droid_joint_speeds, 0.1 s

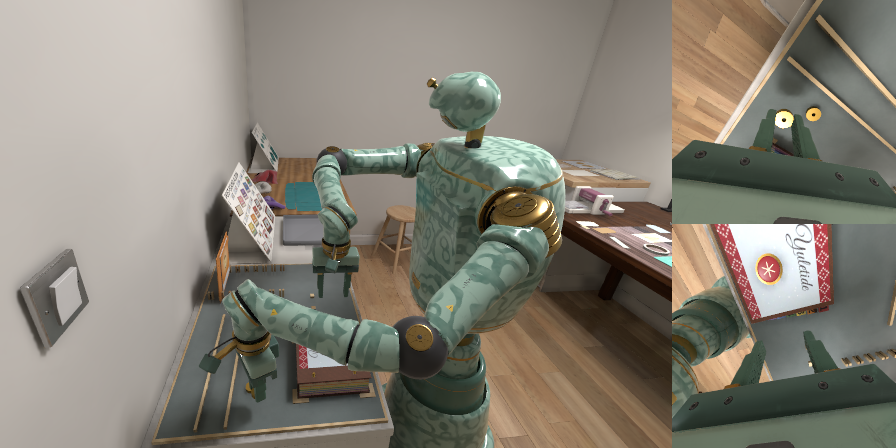R joints 98 2 -101 94 119 -96 32, 396 57 940, 0 -2 -100, 100 -1 0, 54. L joints 66 32 -57 69 99 -115 92, 572 273 868, -2 0 -100, 42 -91 -1, 23. Torso joints 328. Base. Camera 504 763 1462, -13 -90 -42, -99 12 5

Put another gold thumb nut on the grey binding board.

[-0.12, -0.77, 0.04, -0.99, 0.08, -0.07, -0.18, 0.51, -0.10, -0.16, 0.03, -0.43, -0.30, 0.35, -0.66, 1.00, 0.000, 0.000, 0.000, 0.00]
